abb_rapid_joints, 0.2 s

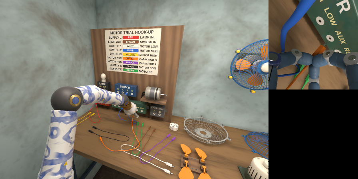R joints -27 21 -35 100 33 20 35, 678 -16 79, 70 -3 -71, 32 -88 35, 1, tips 0 -9 133, 5 3 131, -8 6 134. Torso joints 327. Base. Camera -66 -306 547, 88 35 -33, 37 -93 2
MoveAbsJ [-26.6,20.9,-34.6,99.8,32.6,20.4,34.7], vmax, fine, tool0;
g_MoveTo 0.9;
Set_thumb [0.0,-9.2,133.4];
Set_index [5.2,3.1,130.7];
Set_middle [-7.9,6.2,133.7];
Set_torso [326.8];
Set_base [0.0,0.0,0.0];

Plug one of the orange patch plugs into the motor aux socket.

MoveAbsJ [-28.3,23.2,-37.7,95.8,30.3,25.7,38.9], vmax, fine, tool0;
g_MoveTo 0.0;
Set_thumb [0.0,-3.2,129.4];
Set_index [2.1,1.0,128.6];
Set_middle [-0.5,0.6,127.2];
Set_base [0.2,0.0,0.0];
